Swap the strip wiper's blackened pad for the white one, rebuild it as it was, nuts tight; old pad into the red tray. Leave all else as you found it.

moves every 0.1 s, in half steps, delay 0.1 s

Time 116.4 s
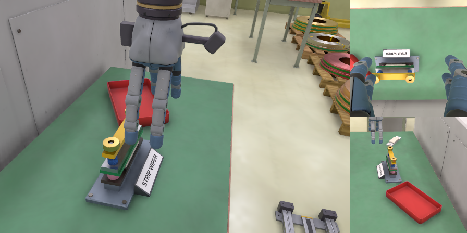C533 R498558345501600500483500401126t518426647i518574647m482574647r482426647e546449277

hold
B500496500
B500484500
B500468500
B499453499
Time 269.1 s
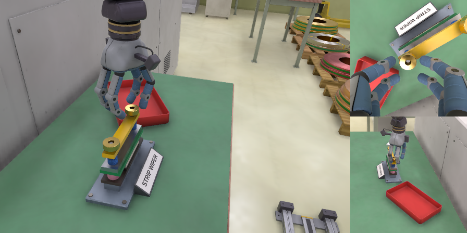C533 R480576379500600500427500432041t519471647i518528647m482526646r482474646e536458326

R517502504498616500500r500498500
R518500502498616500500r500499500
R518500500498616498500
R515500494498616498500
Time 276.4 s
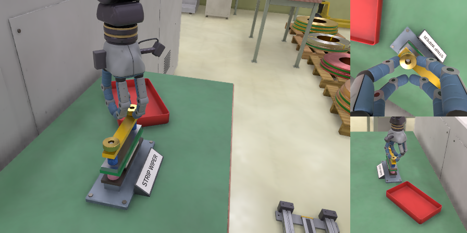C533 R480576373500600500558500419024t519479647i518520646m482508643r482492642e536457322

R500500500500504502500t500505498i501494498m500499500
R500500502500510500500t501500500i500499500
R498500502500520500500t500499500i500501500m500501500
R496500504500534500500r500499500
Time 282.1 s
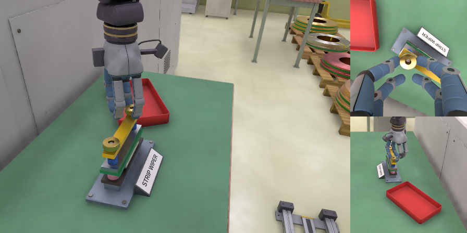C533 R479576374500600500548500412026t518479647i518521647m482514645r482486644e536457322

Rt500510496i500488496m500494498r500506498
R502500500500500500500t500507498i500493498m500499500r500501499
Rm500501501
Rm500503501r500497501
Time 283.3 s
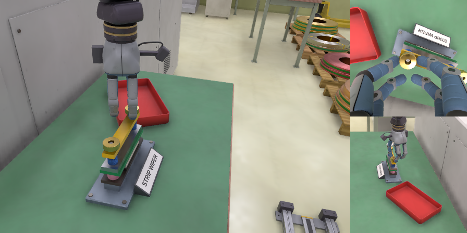C533 R479576376500600500500500400031t519476647i518523647m482513644r482486644e535458324

R506500517500616500500t500495500i500505500m500513503r500487503
R508500515500616500500t500498500m500511502r500490502
R510500513498616500500r500494501
R514502513498616500500
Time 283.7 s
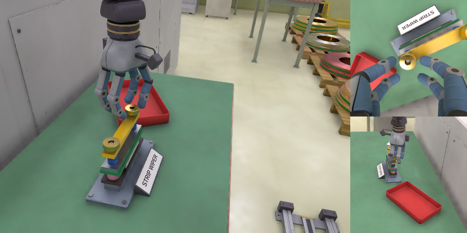C533 R480576379500600500427500431040t519472647i518528647m482526646r482474646e536458325

R517500508500616500500
R517500504500616500500
R516500500498616500500m500501500
R518500500498616500500
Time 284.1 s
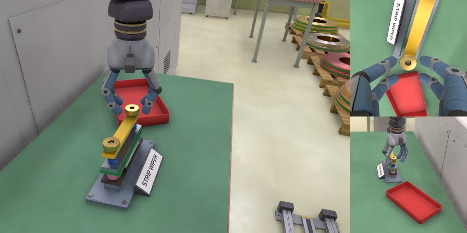C533 R483576380500600500400500506040t519472647i518528647m482527646r482473646e537458325

R518500496498616498500
R515500492500616498500
R513500488500616500500
R510500485500616500500
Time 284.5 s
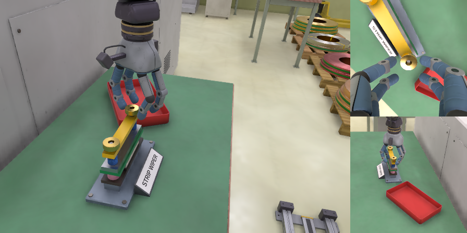C533 R487576379500600500436500577040t519472647i518528647m482528646r482473646e539456324

R506500483498616500500
R502502484498616500500
R500500484500616500500
R498500482500616500500
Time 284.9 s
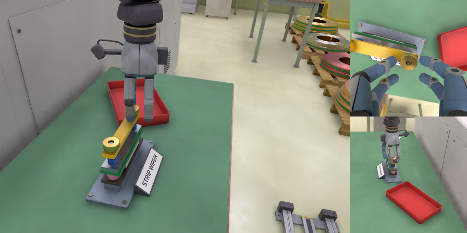C533 R488576375500600500512500599040t519472647i518528647m482528646r482473646e540455322

R494500483498616500500
R490500485498616500500
R486500487498616500500
R485500490500616500500
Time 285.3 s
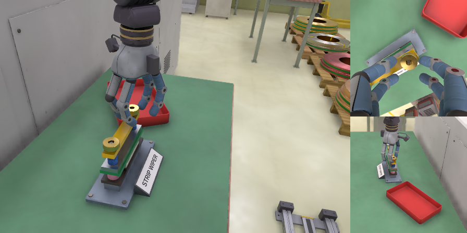C533 R486576372500600500580500560040t519472647i518528647m482528646r482473646e540455321

R485500494500616500500
R484500498498616498500
R482500500498616500500
R482502504498616500500
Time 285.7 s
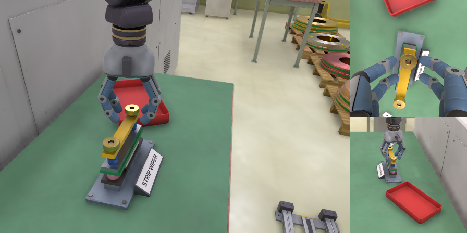C533 R483576372500600500600500493040t519472647i518528647m482528646r482473646e538455321

R488500503500592500500
R492500503500548500500
R498500500500514500500
hold
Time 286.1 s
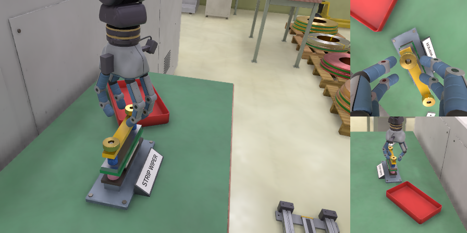C533 R481576372500600500583501445040t519472647i518528647m482528646r482473646e537456321

hold
Rt500503500i500496500m500497500r500503500
Rt500507500i500495500m500494500r500506500
Ri500495500m500491500r500504500
Rt500505500i500495500m500496500r500504500
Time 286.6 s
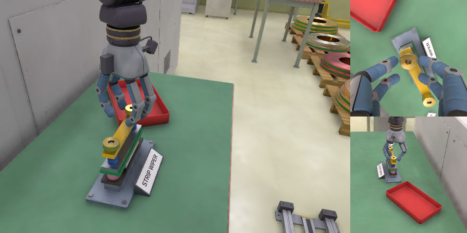C533 R481576372500600500583500445030t519477647i518524647m482523646r482477646e537456322

Rt500505500i500495500m500496500r500504500
Rt499500500i500495500m500497500
Rt500501499i500498499m500499500r500500501
Rt500505498i500492497m500494498r500505498
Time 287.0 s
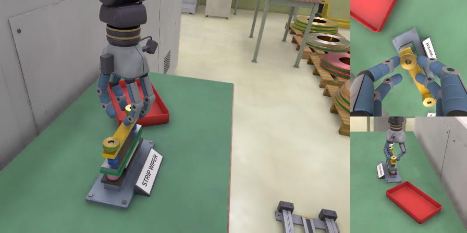C533 R481576372500600500583500445027t518478647i518521647m482519646r482480646e537456322

Rt500511497i500486495m500489496r500511496
Rt500513496i500483494m500485495r500515495
R500500500500494500500m500489496r500511496
R502500498500486500500t500513496i500482494m500493498r500507498
R504500498500470500500t500512496m500497499r500503499
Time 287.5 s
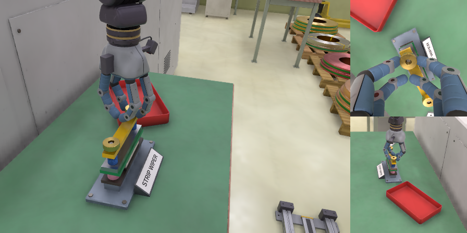C533 R481577372500600500584500446024t519480646i518520646m482507642r482492642e537456322

R508498497500450500500i500483494m500499500r500501500
R512498497500426500500t500510496i500485495m500501500r500499500
R516500498502402500500t499509497i500487496m500502501r500498501
R516500500502388500500t499508497i500488496m500503501r500497501
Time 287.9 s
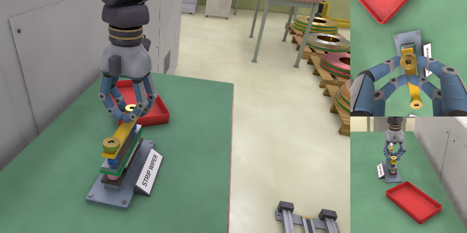C533 R482576371500600500597500476024t519480646i518520646m482506642r482492642e538456321

R516500502500382500500r500498501
R517498506500380500500
R514498513502380502500t499509497i500486496m500499500r500501500
R512500515502382502500t500510497i500483495m500497499r500503499
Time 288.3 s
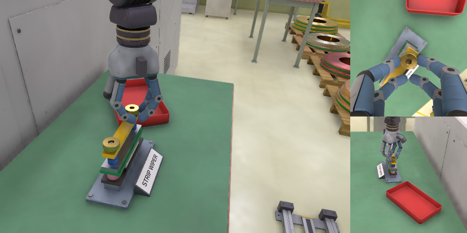C533 R486576372500600500579500561024t519481646i518521647m482509643r482490643e540455321

R508500515502382500500
R508500515500380498500
R502500518500380500500t499509497i500486495m500501500r500499500
R498500518500380500500t499507498i500488496m500503501r500497501
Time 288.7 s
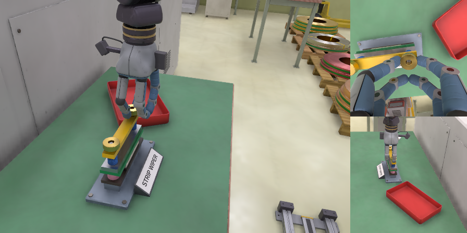C533 R487576376500600500508500600024t520481647i518520647m482507642r482492643e540455323

R498500516502380500500t499506498i500491497m500505502r500495502
R492500515502382500500t499505498i500491497m500505502r500495502
R491500513500382500500r500496501
R487500512500382500500i500492498m500503501r500497501
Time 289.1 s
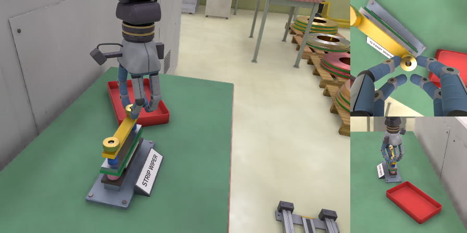C533 R486576379500600501433500574025t519480647i518521647m482511644r482487644e539457325

R485500508500380500500t499507498i500489496m500499499r500501499
R483500506502380502500t499511496i500484494m500494497r500507497
R482500500502380500500t500512496i500483494m500492497r500509497
R482498498502382500500t500513496i500482494m500492497r500508497
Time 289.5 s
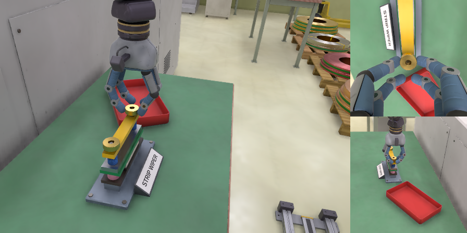C533 R483576380500600500400500500024t519480646i518520646m482510643r482489643e537458325

R481500496500382500500m500496499
R485500490500382502500t499512496i500484494m500498499r500501499
R485500490502380502500t498510497i500487496m500501501r500499501
R488500485502380500500t498508497i501490496m500503501r500496501
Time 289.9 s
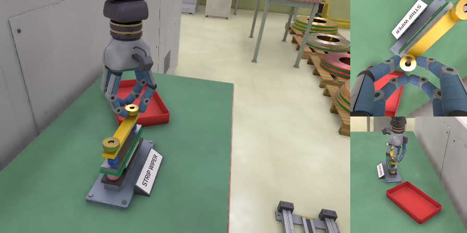C533 R480576379500600500432500427024t520480647i518520646m482506642r482493642e536458325

R490498485502380500500t499507498i501491498m500505502r500495502
R494500483500382500500t499506498i501493498m500506502r500494502
R500500482500382502500i501492498
R502500484500394502500t499508497i501491497m500501500r500499500
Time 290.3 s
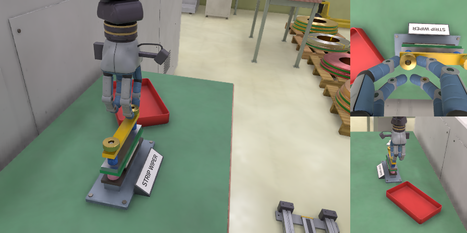C533 R479576376500600500498500400025t519479647i518520647m482510644r482488644e535458324

R507500487500414500500t499509497i501489496m500498499r500503499
R503500492500444500500t499511496i501487495m500495498r500505498
R501500494500474500500t500513496i501484495m500493498r500507498
Ri501484495m500494498
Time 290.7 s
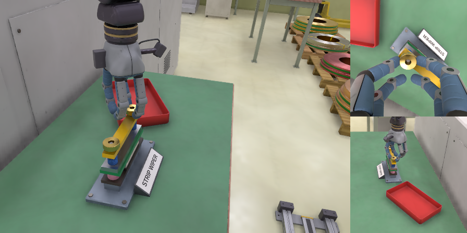C533 R480576373500600500557500418024t518479647i518520646m482510643r482490643e536457322

Rt500512496i501485495m500497499r500503499
R500500500500500500500t499511496i501488496m500501500r500499500
R500500500500502500500t500505498i500494498m500501500r500499500
R500500502500508500500t500501500i500499500m500499500r500501500
R498500502500520500500t500499500i500501500m500500499r500499500
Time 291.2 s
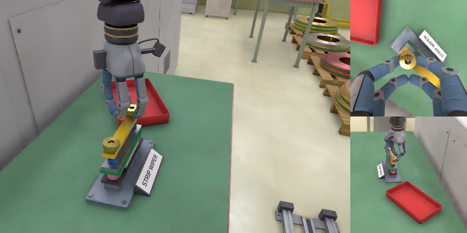C533 R480576373500600500556500417025t519478647i518520647m482507642r482492643e536457322

R496500504500534500500m500501500
R497500508500560500500t500499500i500501500
R498500514500588500500m500502501r500498500
R498500516498608500500t500496500i500505500m500506501r500494501
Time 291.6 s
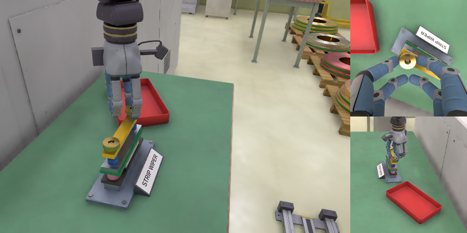C533 R479576375500600500519501402029t519477647i518521647m482508642r482491643e536457323

R500500518498614500500t500493500i500508500m500515503r500486503
R504500518498616500500t500494499i500507500m500516503r500485503
R508500515498616498500t500498499i500503500m500514503r500487503
R512500513498616498500
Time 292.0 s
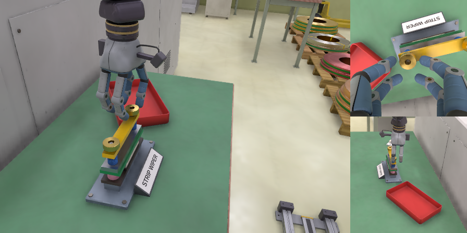C533 R480576378500600500442500418042t519471647i518528647m482523645r482476646e535458325

R514500513500616500500m500505501r500496501
R515500508500616500500
R517500504500616500500
R518502502498616500500r500499500
